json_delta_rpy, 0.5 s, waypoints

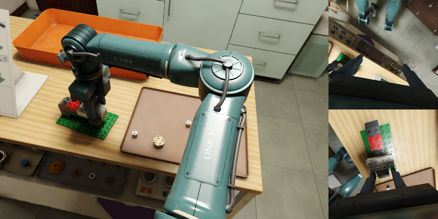R 488 -131 83, 0 0 -100, 86 -51 0, 43. L 332 119 217, 0 0 -100, 0 100 0, 110. Base. Camera 57 -202 589, 61 -17 -78, -19 -98 7

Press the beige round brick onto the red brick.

{"right": {"position": {"x": -0.4, "y": -0.4, "z": 8.2}, "rotation": {"roll": 0.1, "pitch": -0.1, "yaw": 0.0}}, "left": {"position": {"x": -0.3, "y": -0.1, "z": 0.5}}, "base": {"forward": -0.2, "left": 0.0, "turn_left": 0.0}}
